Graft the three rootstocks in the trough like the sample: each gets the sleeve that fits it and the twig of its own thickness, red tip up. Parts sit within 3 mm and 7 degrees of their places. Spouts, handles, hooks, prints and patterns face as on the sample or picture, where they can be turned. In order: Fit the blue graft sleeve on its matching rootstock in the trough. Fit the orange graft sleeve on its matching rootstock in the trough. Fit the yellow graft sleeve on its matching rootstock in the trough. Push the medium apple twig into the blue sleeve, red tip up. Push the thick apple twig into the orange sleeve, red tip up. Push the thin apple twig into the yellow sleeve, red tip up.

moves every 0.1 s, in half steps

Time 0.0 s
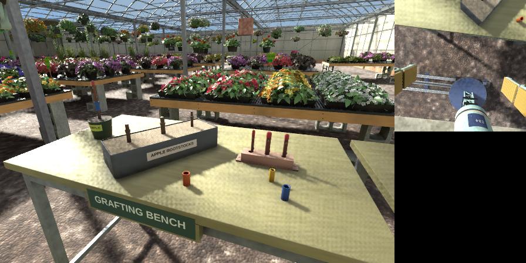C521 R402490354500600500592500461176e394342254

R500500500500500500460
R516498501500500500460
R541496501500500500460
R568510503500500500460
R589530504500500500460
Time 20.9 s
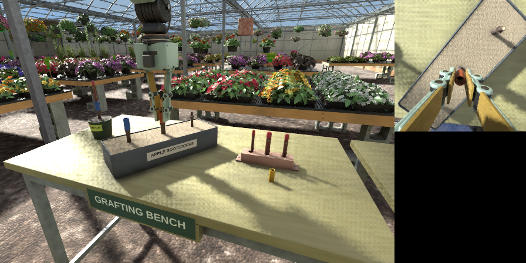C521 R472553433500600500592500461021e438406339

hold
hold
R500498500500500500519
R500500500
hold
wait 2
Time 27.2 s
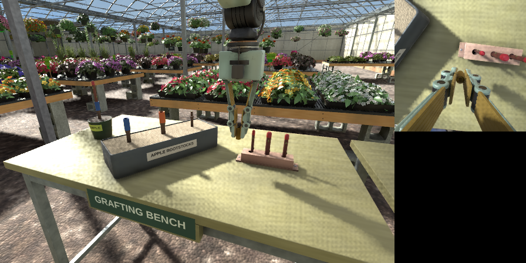C521 R536559410501600500592499461015e476417326

R438454571
R438454571
R438454571
R438454568
R438456568
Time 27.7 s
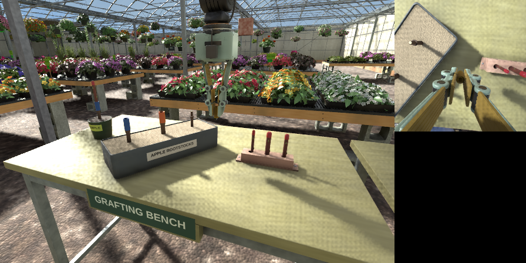C521 R520546428501600500592499461015e464417334

R437456569
R438456571
R439458569
R439462567
R448474558
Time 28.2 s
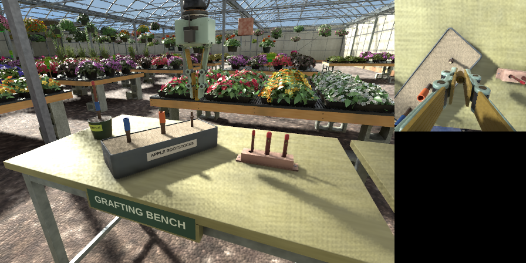C521 R503534447500600499592499461015e454422343

R463488543
R479502524
hold
hold
R503498500
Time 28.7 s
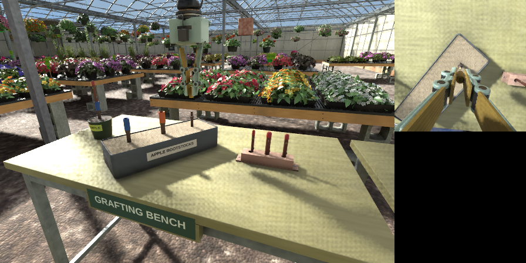C521 R499534451500600500592500461015e451426346

hold
hold
R500518500
R500536500
R500552500
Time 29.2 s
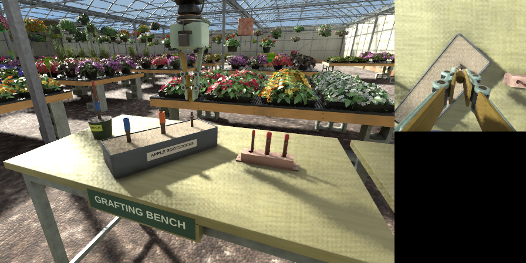C521 R499539451500600500592500461015e452427347

R500550500
R500542500
R500532500
R500522500
R500522500
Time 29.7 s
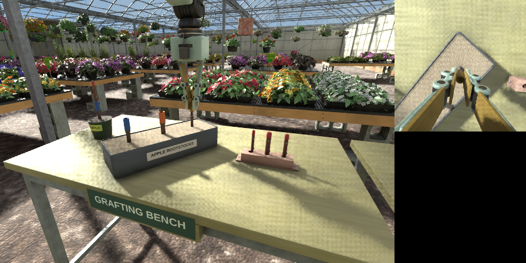C521 R499548451500600500592500461015e452431348

R500522500
R500524500
R500522500
R500524500
R500524500
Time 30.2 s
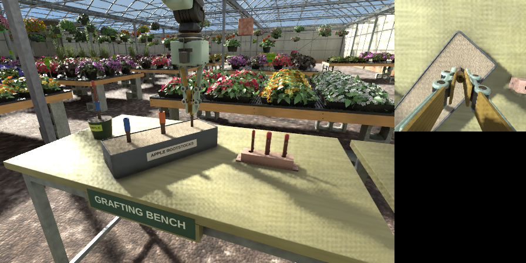C521 R499552451500600500592500461015e452432349

R500524500
R500520500
R500520500
hold
hold
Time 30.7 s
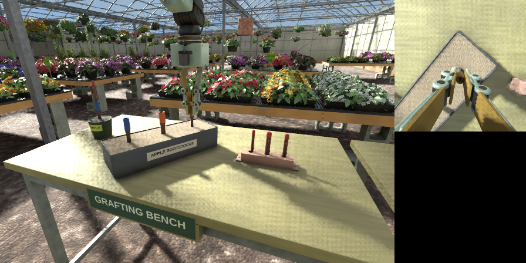C521 R499553451500600500592500461015e453432349

hold
R500510500
R500504500
R500502500
R500500500
R500498500
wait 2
R500500500500500500525
hold
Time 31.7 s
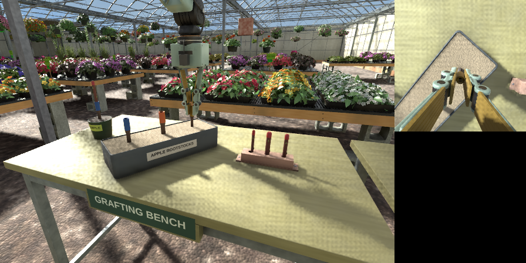C521 R499553451500600500592500461015e453432349

hold
hold
hold
hold
R500480500500500500494
